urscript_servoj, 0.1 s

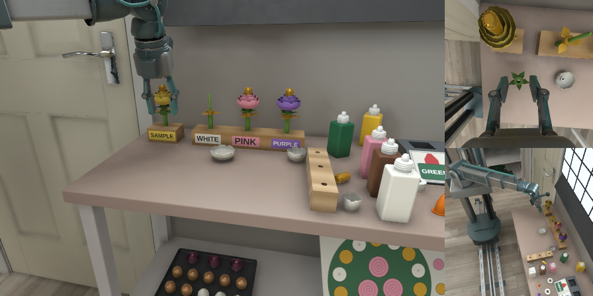R joints -51 93 94 96 11 -83 -46, 449 563 915, -4 25 -97, 99 12 0, 41. Torso joints 615. Base. Camera 737 -37 1077, -22 90 -38, 97 23 -1
servoj([-0.8928, 1.6166, 0.094, 0.096, 0.1886, -1.4407, -0.8087])
rq_move(146)
set_torso([0.615])
set_base([0.000, 0.000, 0.0000])

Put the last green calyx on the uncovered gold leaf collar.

servoj([-0.8731, 1.6589, 0.130, 0.131, 0.2105, -1.4983, -0.9241])
rq_move(172)
